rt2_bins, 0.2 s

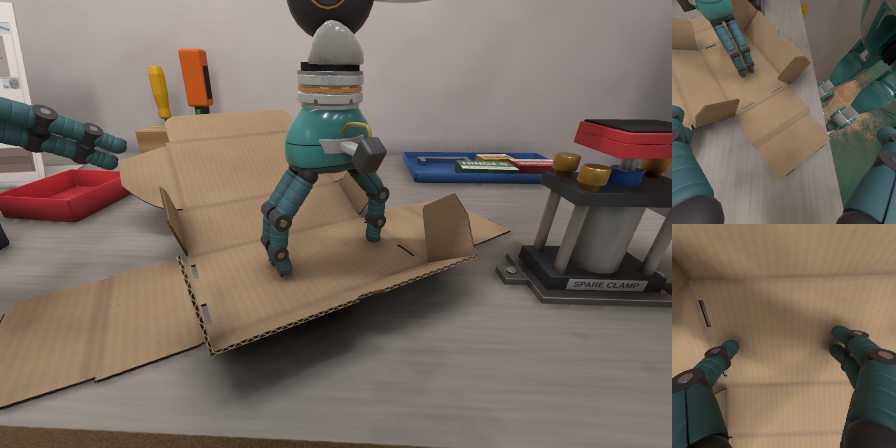R 484 -149 18, 0 1 -100, -13 99 1, 103, tips 0 -60 145, 12 59 146, -12 60 147. L 475 94 110, -37 -64 -67, -86 51 -1, 126, tips 0 102 126, 12 -102 129, -12 -102 129. Base. Head -22 27. Camera 189 -35 200, 83 -34 -45, -38 -92 0

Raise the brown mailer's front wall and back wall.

0 128 128 128 128 128 128 77 128 128 128 128 128 128 128 128 128 132 124 115 116 134 158 0 128 128 128 128 128 128 128 128 128 128 128 128 128 128
